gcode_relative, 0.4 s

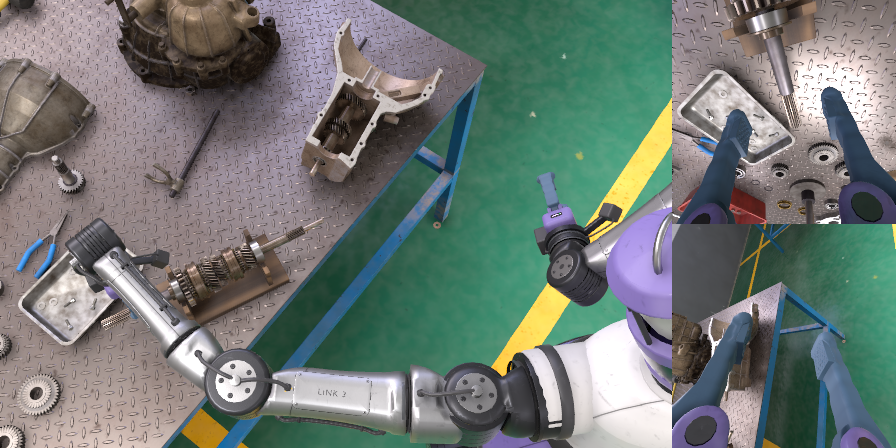R 400 23 1070, 89 -18 -42, -45 -39 -80, 60. L 376 796 963, 3 3 -100, -94 -35 -4, 70. Camera -148 455 2168, 45 -4 -89, -14 -99 -3

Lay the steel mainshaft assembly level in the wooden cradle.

M2
